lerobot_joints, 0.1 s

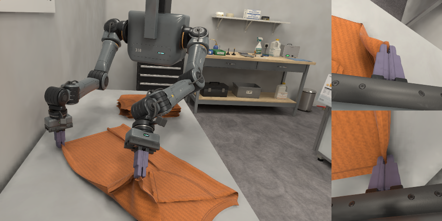R joints 39 -5 -8 58 9 -98 118, 635 -169 816, 0 0 -100, 88 -47 0, 5. L joints 57 11 -38 41 0 -49 -106, 845 279 932, 74 27 -61, 56 -76 34, 3. Torso joints 409. Base. Camera 1397 500 1344, -90 -27 -35, -31 95 8
{"right_j1.pos": 38.9, "right_j2.pos": -4.7, "right_j3.pos": -7.7, "right_j4.pos": 58.4, "right_j5.pos": 8.6, "right_j6.pos": -97.5, "right_j7.pos": 118.5, "right_grip.pos": 5, "left_j1.pos": 57.2, "left_j2.pos": 11.1, "left_j3.pos": -37.7, "left_j4.pos": 40.7, "left_j5.pos": -0.3, "left_j6.pos": -49.0, "left_j7.pos": -105.7, "left_grip.pos": 4, "t1.pos": 408.6, "forward.pos": 0.0, "left.pos": 0.0, "turn_left.pos": 0.0}

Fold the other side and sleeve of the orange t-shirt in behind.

{"right_j1.pos": 36.1, "right_j2.pos": -3.9, "right_j3.pos": -10.6, "right_j4.pos": 65.1, "right_j5.pos": 9.6, "right_j6.pos": -99.8, "right_j7.pos": 119.5, "right_grip.pos": 7, "left_j1.pos": 56.5, "left_j2.pos": 11.5, "left_j3.pos": -36.4, "left_j4.pos": 42.5, "left_j5.pos": 0.6, "left_j6.pos": -50.6, "left_j7.pos": -104.2, "left_grip.pos": 0, "t1.pos": 408.5, "forward.pos": 0.0, "left.pos": 0.0, "turn_left.pos": 0.0}
